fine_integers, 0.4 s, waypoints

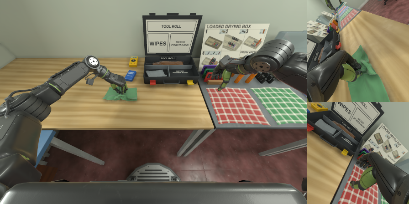R 484 -302 161, 3 0 -100, 100 -1 3, 60, tips 15 9 124, 21 85 125, 4 84 125, -13 85 122, -28 86 109. L 548 195 16, 0 -2 -100, 0 100 -2, 0, tips 14 -37 124, 22 -50 126, 4 -51 125, -13 -47 122, -28 -49 109. Base. Head 0 52. Camera 97 -1 508, 61 0 -79, 0 -100 0
48421,-30161,16119,22154,21929,366,6014,1477,927,12420,2130,8451,12514,379,8431,12516,-1269,8473,12166,-2790,8648,10938,54850,19512,1590,-64,31401,-273,0,1399,-3661,12448,2172,-5033,12568,385,-5060,12522,-1301,-4673,12197,-2808,-4860,10918,0,0,0,19,9093

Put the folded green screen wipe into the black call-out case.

48456,-30166,16104,22158,21927,364,6051,1483,904,12418,2126,8471,12514,382,8450,12519,-1266,8493,12167,-2770,8573,10940,54806,19730,4870,-50,31423,-234,0,2070,-7813,10091,1782,-2540,11259,500,-3891,11904,-1293,-4639,12184,-2798,-4856,10918,24,1,-1,23,9092
